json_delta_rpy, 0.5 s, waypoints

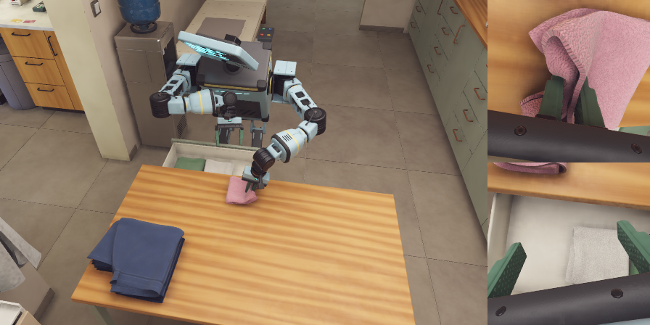R 410 30 918, 53 10 -84, 32 -94 9, 101. L 611 160 829, 1 -28 -96, 4 -96 28, 12. Base. Camera 1671 326 2033, -71 -13 -69, -17 98 0

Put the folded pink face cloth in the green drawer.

{"right": {"position": {"x": -0.1, "y": 0.0, "z": 0.1}}, "left": {"position": {"x": -6.6, "y": -47.0, "z": 97.0}, "rotation": {"roll": 7.9, "pitch": 0.3, "yaw": -1.0}, "grip": 0.06}, "base": {"forward": 0.1, "left": -0.1, "turn_left": 0.0}}
